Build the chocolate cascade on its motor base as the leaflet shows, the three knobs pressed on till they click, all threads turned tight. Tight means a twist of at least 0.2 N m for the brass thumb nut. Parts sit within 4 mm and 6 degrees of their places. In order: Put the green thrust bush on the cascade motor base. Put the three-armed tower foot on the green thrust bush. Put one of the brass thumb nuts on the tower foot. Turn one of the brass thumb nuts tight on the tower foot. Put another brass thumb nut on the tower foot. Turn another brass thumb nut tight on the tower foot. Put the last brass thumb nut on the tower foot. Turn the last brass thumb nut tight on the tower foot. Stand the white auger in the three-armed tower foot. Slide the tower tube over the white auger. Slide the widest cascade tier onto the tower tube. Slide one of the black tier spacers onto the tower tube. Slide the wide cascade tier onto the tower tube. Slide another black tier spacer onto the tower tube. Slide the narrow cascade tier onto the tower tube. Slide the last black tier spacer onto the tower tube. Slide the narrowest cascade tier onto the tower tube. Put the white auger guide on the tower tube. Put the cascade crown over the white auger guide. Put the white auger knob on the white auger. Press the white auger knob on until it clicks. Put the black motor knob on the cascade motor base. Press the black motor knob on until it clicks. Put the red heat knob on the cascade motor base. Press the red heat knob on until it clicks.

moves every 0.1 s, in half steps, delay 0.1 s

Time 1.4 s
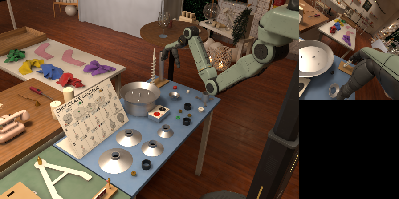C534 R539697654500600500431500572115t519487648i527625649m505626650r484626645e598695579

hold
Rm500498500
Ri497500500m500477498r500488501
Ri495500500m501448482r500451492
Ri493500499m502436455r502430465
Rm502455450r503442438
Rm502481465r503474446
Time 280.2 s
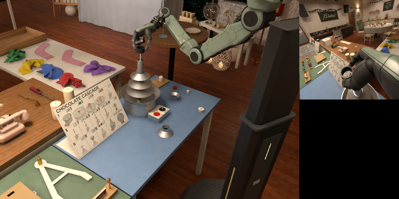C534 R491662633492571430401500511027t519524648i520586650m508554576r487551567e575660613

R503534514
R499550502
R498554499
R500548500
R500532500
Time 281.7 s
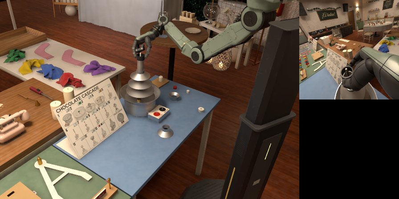C534 R491678636493571430401501511027t519524648i520586650m508554576r487551567e577662611

R500510500
R500510500
R501506498
hold
R500500500
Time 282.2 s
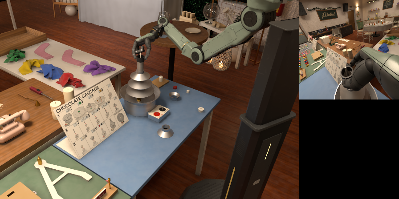C534 R491681636493571430401501511027t519524648i520586650m508554576r487551567e578663611

hold
hold
R500516500
R500534500499500497500
R500550500
R499554502
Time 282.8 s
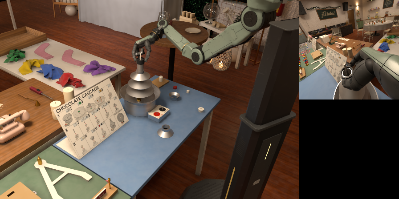C534 R491686636494571430401502511027t519524648i520586650m508554576r487551567e578663611

R502548501
R502534501
R500524500
R500516500
hold
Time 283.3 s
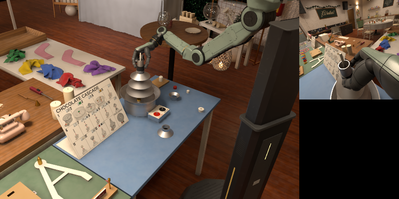C534 R490696636494571430401502511027t519524648i520586650m508554576r487551567e578664610

R501502498
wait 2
Rt501512498i502488498
Rt500504500i500496500
Rt500499500i500501500
hold
Rt500499500i500501500
hold
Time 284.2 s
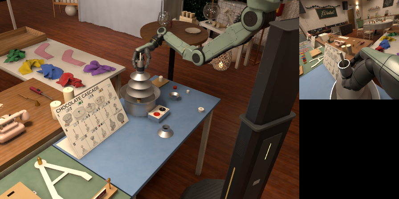C534 R491697636494571430401502511031t519521649i520588650m508554576r487551567e579664610

Rt500497500i500503500
Rt500494500i500508500m500499504r500499504
Rt500491500i500510500m500499508r500499506
Rt501490500i500511500m500498509r500499507
Rt501491500i500509500m500500507r500499507
Rt500495500m500500505r500499506
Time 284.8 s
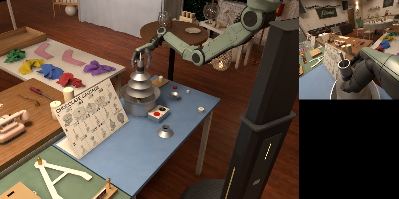C534 R491697636494571430401502511046t519511649i520600650m508552585r487550574e579664610

Rr500499504
Rm500500502r500499502
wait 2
R501498503
R500490510m500500501
R501480520
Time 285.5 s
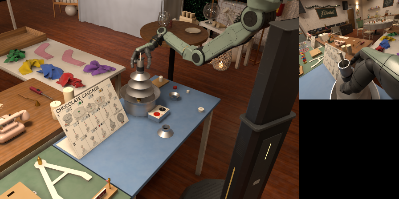C534 R491696637494571430401502511051t519508649i520604650m508552589r487548579e578664610

R503476524
R505474525
R508480524500502500500
R515486525502504501500
R539500524501508503500
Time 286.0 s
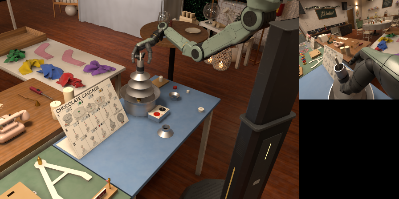C534 R492690644492572431401502513051t519508649i520604650m508552590r487548579e578660615

R564512524499512504500
R582522515501514506500
R589528498501512506500
R580536468
R567540441
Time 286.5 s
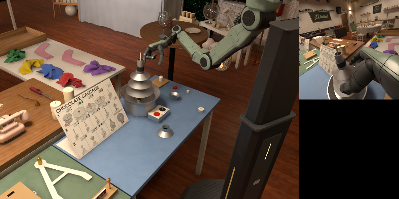C534 R511695646482572433403497523051t519508649i520604650m508552590r487548579e591671609

R551542421500496500500
R541544412500494500500
R535548406498492499500
R530550407498490499500
R523554409498490499500
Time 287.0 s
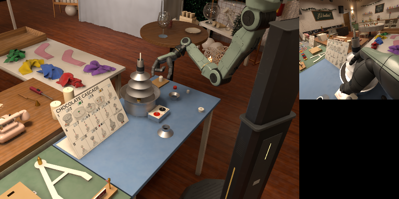C534 R524708624485572433402497519051t519508649i520604650m508552590r487548579e604685588

R519558411499492497500
R519564416499494497500
R516568419498494499500
R514572422498496499500
R512576426498496499500
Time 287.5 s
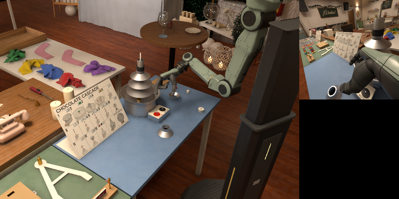C534 R529727598490572431401499513051t519508649i520604650m508552590r487548579e614691566

R511580430
R510582432
R508580438501500498500
R506574448
R505558465
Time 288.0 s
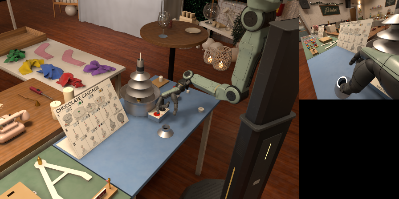C534 R532749580492572431401500511051t519508649i520604650m508552590r487548579e621692556

R502540479
R498518492
R499506497
hold
hold
R499512494t500502500
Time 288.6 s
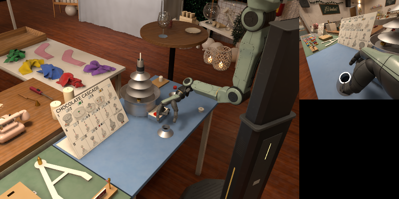C534 R532754577492572431401500511051t519508649i520604650m508552590r487548579e622692555

R499526487t500505500i500496500
R498534484t500505500
R498538484t500505500i500496500
R499534487t500505500i500496500
R500526490500500500500t500504500i500496500
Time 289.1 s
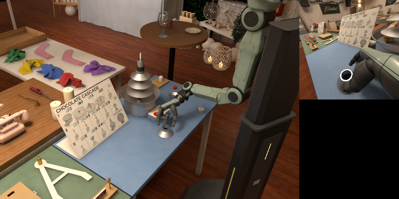C534 R532762574492572431401500511044t519513649i520600650m508552590r487548579e621692556

Rt500504500i500496500
R500504500t500504500i500495500
R500500500t500504500i500495500
Rt500504500i500495500
Rt500504500i500494500
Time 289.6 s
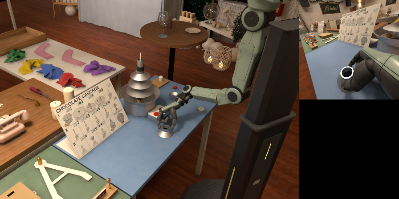C534 R531765573492572431401500511034t519520649i520593650m508552590r487548579e621692556

Ri500494500
Rt500504500i500494500
Ri500497500
Ri501495499m500500499
Rt501511498i501487497m500500497r500500498
Rt502519496i503480495m500499496r500500496
Rt502520496i503480495m500500496
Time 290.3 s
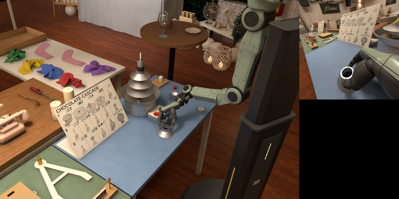C534 R531765573492572431401500511027t519523649i520586650m508552588r487548578e621692556

R500498500t502521496i503479495m500500496r500500497
R499486502m500500496r500500497
R498474503m500500496r500500497
R491458513500502500500m500500496r500501497
R486446524500504500500m500500496r500501497
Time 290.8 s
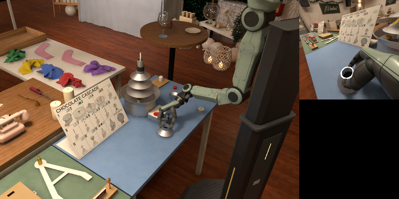C534 R531762573492572431401500511026t519524649i520585650m508552582r487549573e622692556

R479430534500504500500
R473418540500506500500m500501497r500501497
R470410545500506500500
R472410544497506501500
R473410542497506501500m500501499r500502499
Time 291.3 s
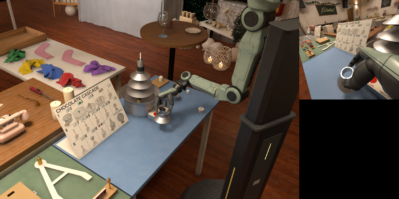C534 R524740584488572432401500517026t519524649i520585650m508553576r487550568e618692559

R472408541500506500500
R474406538500506500500
R476406539500506500500
R477406537500504500500
R478406536497504501500
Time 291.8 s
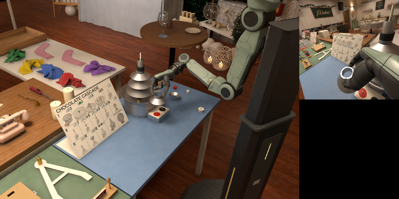C534 R517714595484572433403500523027t519524649i520585650m508554576r487552568e611691568

R481404535497506501500
R481404535500506500500
R482404534500506500500
R481402535500506500500
R480404537500508500500
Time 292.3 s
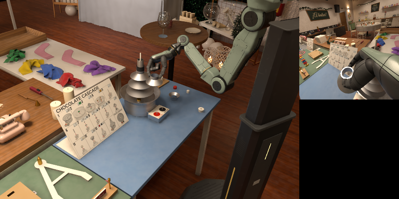C534 R511688605480572434404500529027t519524649i520585650m508554576r487552568e601687580

R479406539500510500500
R476410542499512502500
R472414549499514502500
R464428560498518499500
R458444568500522500500
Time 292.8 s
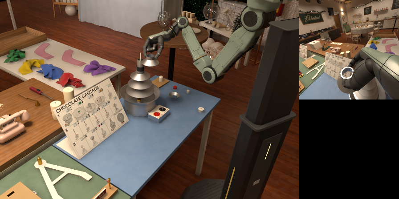C534 R504663617473572436408500539027t519524649i520585650m508554576r487552568e590678595

R453466572500524500500
R455488569500524500500
R464506553502522501500
R476520535502516501500
R489536517502510501500
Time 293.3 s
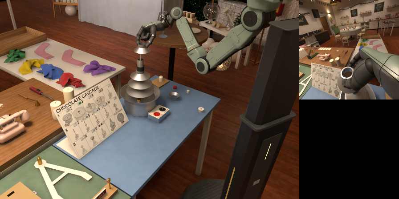C534 R493658634462572442417501556027t519524649i520585650m508554576r487552568e585673601

R498550503
R501558498
R501558498
R500550500
R500538500
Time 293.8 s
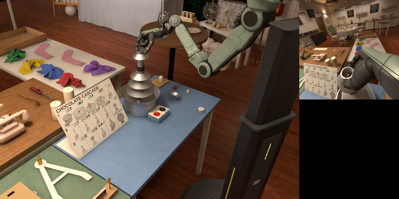C534 R491672636459572444419500559027t519524649i520585650m508554576r487552568e589678595

R501520498
R501506498
R500500500
hold
hold
R502504501
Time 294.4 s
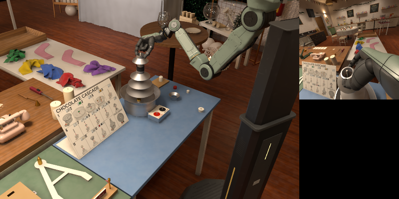C534 R491676636459572444419500559027t519524649i520585650m508554576r487552568e590678594

R502508501498500499500
R500510500
R500508500
R500508500
R500508500
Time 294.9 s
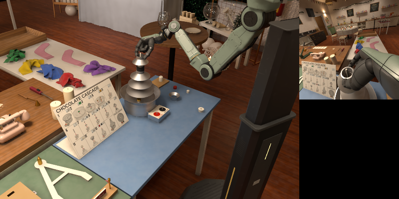C534 R491678636459572443419501559027t519524649i520585650m508554576r487552568e590679594

R500508500
R502508501
hold
hold
hold
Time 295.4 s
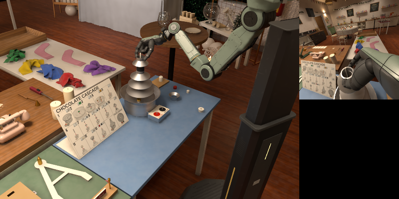C534 R491680636459572443419501559027t519524649i520585650m508554576r487552568e591679593

hold
R498516499
R498532499
R501536498
R501530498
R500522500
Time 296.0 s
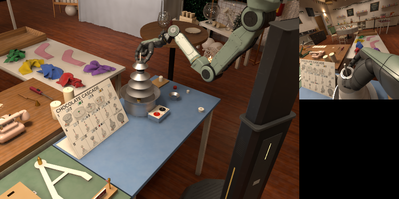C534 R491686636459572443419501559027t519524649i520585650m508554576r487552568e592680592

R500514500
R500506500
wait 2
R500502500t501511498i501490498
Rt499500500i500499500
Rt500499500i500501500
hold
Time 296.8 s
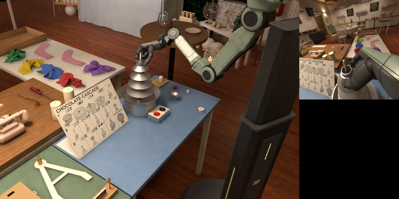C534 R491689636459572444419501559029t519522649i520586650m508554576r487552568e592681591

Rt500499500i500501500
hold
Rt500495500i500505500m500500501r500500501
Rt500493500i500509500m500499506r500498505
Rt500492500i500510500m500498509r500499506
Rt501496500m500498509r500499506
Rm500500507r500499506
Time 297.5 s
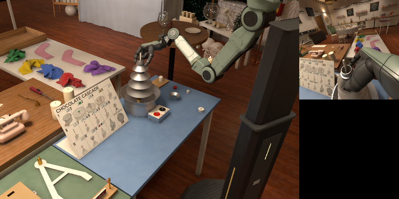C534 R491689636459572443419501559041t519514649i520597650m508552583r487551573e593681591

Rr500498505
Rm500501503r500498504
hold
R504494505
R509484511
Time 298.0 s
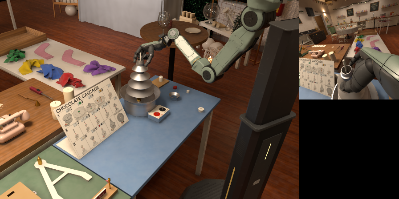C534 R492689636459572443419501559043t520513649i520599650m508552589r487548579e593681591

R512476518
R515474520
R516478518
R516484518
R528502516
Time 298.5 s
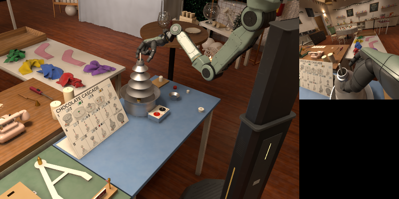C534 R496683641459572444420501559043t520513649i520599650m508553589r487548579e593679595

R545526516
R562544518
R574556519
R584564516
R584566511
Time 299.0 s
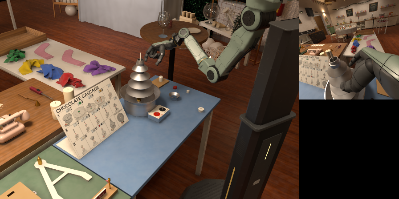C534 R511693646459572444420501559043t520513649i520599650m508553589r487548579e600682593

R584566509
R584564504
R586564498
R586564491
R585564485
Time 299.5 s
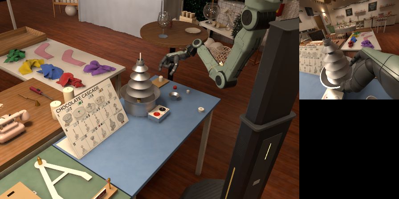C534 R534711647459572444420501560043t520513649i520599650m508553589r487548579e611687585

R585562483
R585562483
R586562481501498498500
R586564481
R585562483
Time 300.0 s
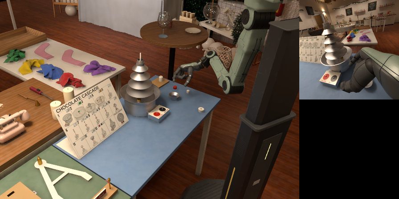C534 R560730641459572444420500559043t520513649i520599650m508553589r487548579e620690573

R585562483
R585564483
R586564484
R585564485
R581560488501498498500
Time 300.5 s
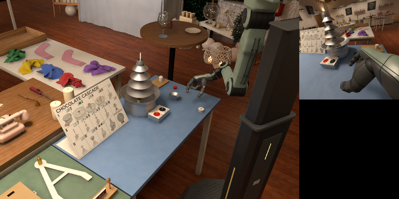C534 R584748636458572444420500560043t520513649i520599650m508553589r487548579e624691570

R576556489
R562548491
R538536494
R518522498
R506508499
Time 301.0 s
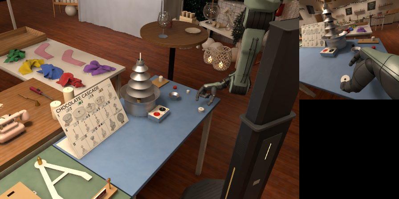C534 R598759634459572444419500559043t520513649i520599650m508553589r487548579e627690574

hold
R500500500500500500500
hold
hold
R496512495t500504500i500496500
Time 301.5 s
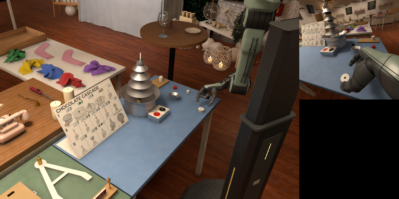C534 R598759634459572444419500559043t520513649i520599650m508553589r487548579e627690574

R492526490t500505500i500495500
R490536486i500495500
R490540486t500504500i500495500
R493536488501502498500t500504500i500495500
R496526492t500504500i500495500
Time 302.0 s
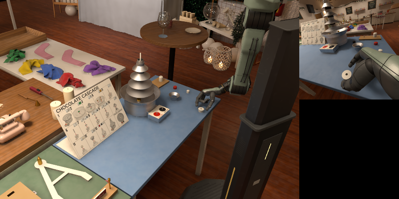C534 R596769631459572444419500559033t520520649i520591650m508553589r487548579e627690575

R496514495t500504500i500495500
Rt500504500i500495500
Rt500504500i500495500
Rt500504500i500495500
Rt499504500i500495500
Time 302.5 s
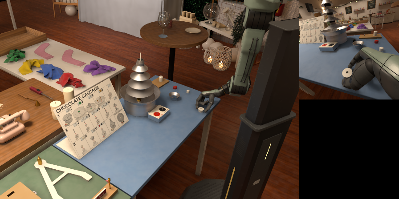C534 R595770630459572444420500560023t520525649i520584650m508553589r487548579e627690574

Rt499505500i500495500
Rt500505500i501495500
Rt500501500i500498500
Rt501508498i501491498m500500498r500500499
Rt501516496i502484495m500499496r500500496
Rt502521495i503480494
